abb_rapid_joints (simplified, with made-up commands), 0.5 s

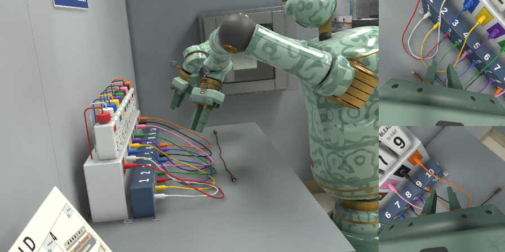R joints 133 38 -122 99 -123 84 -118, 622 -249 180, 46 -21 -86, -41 -91 0, 26. L joints 134 9 -115 103 -118 102 -82, 513 69 171, 37 33 -87, 66 -75 0, 26. Torso joints 235. Base. Camera 375 1320 504, 12 -96 -25, -99 -10 -9
T_ROB_R: MoveAbsJ [133.1,37.5,-121.8,99.4,-123.3,83.5,-117.8], v10, fine, tool0;
T_ROB_R: g_MoveTo 26.4;
T_ROB_L: MoveAbsJ [133.7,9.0,-114.6,103.4,-118.4,102.0,-82.0], v10, fine, tool0;
T_ROB_L: g_MoveTo 26.3;
Set_torso [235.0];
Set_base [0.0,0.0,0.0];

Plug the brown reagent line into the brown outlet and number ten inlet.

T_ROB_R: MoveAbsJ [137.2,46.6,-128.3,108.3,-129.5,92.7,-103.8], v200, fine, tool0;
T_ROB_L: MoveAbsJ [132.4,6.7,-114.3,103.6,-114.6,110.9,-65.4], v100, fine, tool0;
Set_base [-0.1,0.0,0.0];
